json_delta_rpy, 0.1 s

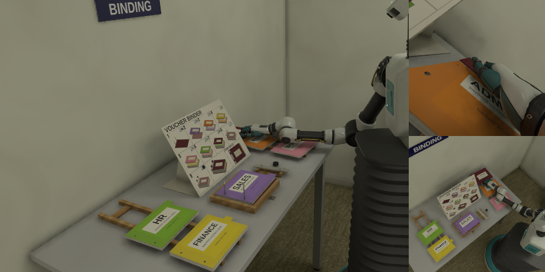R 620 -425 -3, 55 -14 -82, 80 -19 57, 0, tips 64 96 80, 23 80 105, 5 84 111, -14 78 106, -31 69 91. Base. Camera 429 1239 696, 23 -91 -36, -97 -21 -9

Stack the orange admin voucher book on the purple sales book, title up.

{"arm": {"position": {"x": -0.9, "y": 0.1, "z": -4.4}, "rotation": {"roll": -1.0, "pitch": 0.5, "yaw": 0.5}}}
